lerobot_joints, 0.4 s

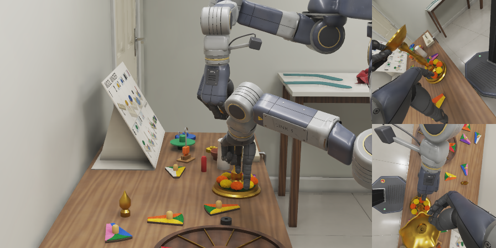R joints 3 105 -96 75 107 -91 21, 409 16 1005, -42 -50 -76, 49 58 -65, 0, tips 14 38 124, 24 49 125, 6 50 125, -10 43 56, -22 42 51. L joints 53 56 -83 101 87 -81 -56, 391 108 867, 0 1 -100, 14 99 1, 96, tips 15 12 123, 24 -106 124, 6 -106 125, -10 -40 66, -22 -39 60. Torso joints 555. Base. Camera 716 1360 1330, -14 -96 -25, -99 14 0
{"right_j1.pos": 3.3, "right_j2.pos": 104.8, "right_j3.pos": -96.2, "right_j4.pos": 75.4, "right_j5.pos": 106.9, "right_j6.pos": -91.4, "right_j7.pos": 20.9, "right_grip.pos": 0, "right_thumb_x.pos": 14.3, "right_thumb_y.pos": 38.0, "right_thumb_z.pos": 124.4, "right_index_x.pos": 24.2, "right_index_y.pos": 49.4, "right_index_z.pos": 124.7, "right_middle_x.pos": 5.8, "right_middle_y.pos": 50.3, "right_middle_z.pos": 125.2, "right_ring_x.pos": -10.2, "right_ring_y.pos": 42.9, "right_ring_z.pos": 55.6, "right_little_x.pos": -21.9, "right_little_y.pos": 41.8, "right_little_z.pos": 50.8, "left_j1.pos": 53.3, "left_j2.pos": 55.7, "left_j3.pos": -82.7, "left_j4.pos": 100.6, "left_j5.pos": 86.7, "left_j6.pos": -81.3, "left_j7.pos": -55.7, "left_grip.pos": 100, "left_thumb_x.pos": 15.1, "left_thumb_y.pos": 12.4, "left_thumb_z.pos": 122.9, "left_index_x.pos": 23.7, "left_index_y.pos": -105.9, "left_index_z.pos": 124.2, "left_middle_x.pos": 6.4, "left_middle_y.pos": -106.1, "left_middle_z.pos": 125.2, "left_ring_x.pos": -9.9, "left_ring_y.pos": -40.2, "left_ring_z.pos": 66.2, "left_little_x.pos": -21.6, "left_little_y.pos": -38.6, "left_little_z.pos": 60.0, "t1.pos": 554.7, "forward.pos": 0.0, "left.pos": 0.0, "turn_left.pos": 0.0}

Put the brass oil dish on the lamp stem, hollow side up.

{"right_j1.pos": 3.4, "right_j2.pos": 104.1, "right_j3.pos": -96.4, "right_j4.pos": 75.5, "right_j5.pos": 106.3, "right_j6.pos": -91.1, "right_j7.pos": 21.0, "right_grip.pos": 0, "right_thumb_x.pos": 15.7, "right_thumb_y.pos": 60.0, "right_thumb_z.pos": 115.4, "right_index_x.pos": 21.0, "right_index_y.pos": 39.8, "right_index_z.pos": 120.0, "right_middle_x.pos": 4.9, "right_middle_y.pos": 40.4, "right_middle_z.pos": 120.3, "right_ring_x.pos": -10.6, "right_ring_y.pos": 42.4, "right_ring_z.pos": 56.1, "right_little_x.pos": -21.3, "right_little_y.pos": 41.0, "right_little_z.pos": 51.6, "left_j1.pos": 53.3, "left_j2.pos": 55.7, "left_j3.pos": -82.7, "left_j4.pos": 100.6, "left_j5.pos": 86.7, "left_j6.pos": -81.3, "left_j7.pos": -55.7, "left_grip.pos": 100, "left_thumb_x.pos": 15.2, "left_thumb_y.pos": 12.6, "left_thumb_z.pos": 123.4, "left_index_x.pos": 24.0, "left_index_y.pos": -106.3, "left_index_z.pos": 124.0, "left_middle_x.pos": 6.4, "left_middle_y.pos": -106.3, "left_middle_z.pos": 125.2, "left_ring_x.pos": -10.4, "left_ring_y.pos": -40.0, "left_ring_z.pos": 66.9, "left_little_x.pos": -21.4, "left_little_y.pos": -38.7, "left_little_z.pos": 60.0, "t1.pos": 554.7, "forward.pos": -0.1, "left.pos": 0.0, "turn_left.pos": 0.0}
